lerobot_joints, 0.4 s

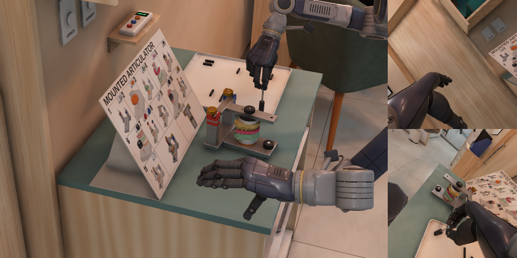R joints 94 57 -84 98 90 -81 -61, 382 -336 107, 0 0 -100, 48 88 0, 7, tips 16 36 124, 24 58 125, 6 58 126, -10 40 62, -21 39 56. L joints 9 39 49 101 45 -94 -57, 532 386 279, 65 -17 -74, -72 19 -67, 96, tips 15 12 123, 21 -106 124, 4 -106 125, -13 -107 122, -28 -104 102. Torso joints 560. Base. Camera 618 1324 1054, -2 -83 -56, -100 0 3
{"right_j1.pos": 93.7, "right_j2.pos": 57.2, "right_j3.pos": -84.2, "right_j4.pos": 98.1, "right_j5.pos": 90.1, "right_j6.pos": -80.7, "right_j7.pos": -61.2, "right_grip.pos": 7, "right_thumb_x.pos": 15.7, "right_thumb_y.pos": 36.1, "right_thumb_z.pos": 124.2, "right_index_x.pos": 24.0, "right_index_y.pos": 57.6, "right_index_z.pos": 125.0, "right_middle_x.pos": 5.6, "right_middle_y.pos": 58.0, "right_middle_z.pos": 125.9, "right_ring_x.pos": -10.1, "right_ring_y.pos": 40.3, "right_ring_z.pos": 61.8, "right_little_x.pos": -20.8, "right_little_y.pos": 39.5, "right_little_z.pos": 55.8, "left_j1.pos": 9.5, "left_j2.pos": 38.8, "left_j3.pos": 49.5, "left_j4.pos": 101.2, "left_j5.pos": 44.8, "left_j6.pos": -94.1, "left_j7.pos": -56.6, "left_grip.pos": 100, "left_thumb_x.pos": 15.0, "left_thumb_y.pos": 12.0, "left_thumb_z.pos": 123.1, "left_index_x.pos": 21.1, "left_index_y.pos": -105.7, "left_index_z.pos": 124.2, "left_middle_x.pos": 4.0, "left_middle_y.pos": -106.2, "left_middle_z.pos": 125.3, "left_ring_x.pos": -12.5, "left_ring_y.pos": -106.9, "left_ring_z.pos": 121.5, "left_little_x.pos": -28.1, "left_little_y.pos": -104.4, "left_little_z.pos": 102.2, "t1.pos": 559.8, "forward.pos": 0.0, "left.pos": 0.0, "turn_left.pos": 0.0}

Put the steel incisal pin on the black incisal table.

{"right_j1.pos": 93.0, "right_j2.pos": 59.0, "right_j3.pos": -81.8, "right_j4.pos": 99.4, "right_j5.pos": 91.8, "right_j6.pos": -82.4, "right_j7.pos": -59.0, "right_grip.pos": 0, "right_thumb_x.pos": 16.3, "right_thumb_y.pos": 49.4, "right_thumb_z.pos": 119.5, "right_index_x.pos": 22.5, "right_index_y.pos": 51.8, "right_index_z.pos": 123.4, "right_middle_x.pos": 5.4, "right_middle_y.pos": 49.8, "right_middle_z.pos": 122.5, "right_ring_x.pos": -10.0, "right_ring_y.pos": 41.3, "right_ring_z.pos": 57.8, "right_little_x.pos": -20.8, "right_little_y.pos": 40.0, "right_little_z.pos": 52.8, "left_j1.pos": 9.5, "left_j2.pos": 38.8, "left_j3.pos": 49.5, "left_j4.pos": 101.2, "left_j5.pos": 44.9, "left_j6.pos": -94.1, "left_j7.pos": -56.6, "left_grip.pos": 100, "left_thumb_x.pos": 15.0, "left_thumb_y.pos": 12.0, "left_thumb_z.pos": 123.1, "left_index_x.pos": 21.1, "left_index_y.pos": -105.7, "left_index_z.pos": 124.2, "left_middle_x.pos": 4.0, "left_middle_y.pos": -106.2, "left_middle_z.pos": 125.3, "left_ring_x.pos": -12.6, "left_ring_y.pos": -106.9, "left_ring_z.pos": 121.5, "left_little_x.pos": -28.1, "left_little_y.pos": -104.4, "left_little_z.pos": 102.2, "t1.pos": 559.9, "forward.pos": -0.1, "left.pos": -0.1, "turn_left.pos": 0.0}
